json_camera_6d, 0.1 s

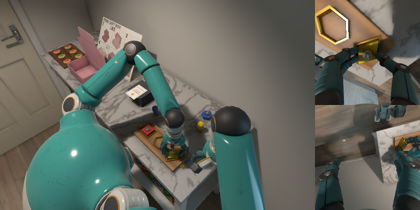R 158 200 575, 6 69 72, -52 -60 61, 126, tips 0 -75 146, 12 74 147, -12 74 147. L 73 212 899, 5 70 72, 97 13 -20, 37, tips 0 27 145, 12 -27 147, -12 -27 147. Base. Camera 1702, -6 -69 -72
{"right": {"position": [0.158, 0.200, 0.575], "rotation": [-0.853, 0.408, -0.326, -0.519, -0.597, 0.612], "gripper": 0.126, "thumb": [0.000, -0.075, 0.146], "index": [0.012, 0.074, 0.147], "middle": [-0.012, 0.074, 0.147]}, "left": {"position": [0.073, 0.212, 0.899], "rotation": [0.235, -0.706, 0.668, 0.971, 0.134, -0.199], "gripper": 0.037, "thumb": [0.000, 0.027, 0.145], "index": [0.012, -0.027, 0.147], "middle": [-0.012, -0.027, 0.147]}, "base": [0.000, 0.000, 0.000]}

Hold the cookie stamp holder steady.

{"right": {"position": [0.158, 0.200, 0.575], "rotation": [-0.853, 0.407, -0.326, -0.519, -0.597, 0.612], "gripper": 0.126, "thumb": [0.000, -0.075, 0.146], "index": [0.012, 0.074, 0.147], "middle": [-0.012, 0.074, 0.147]}, "left": {"position": [0.073, 0.212, 0.900], "rotation": [0.235, -0.706, 0.668, 0.971, 0.134, -0.200], "gripper": 0.023, "thumb": [0.000, 0.019, 0.143], "index": [0.012, -0.020, 0.145], "middle": [-0.012, -0.020, 0.145]}, "base": [0.000, 0.000, 0.000]}
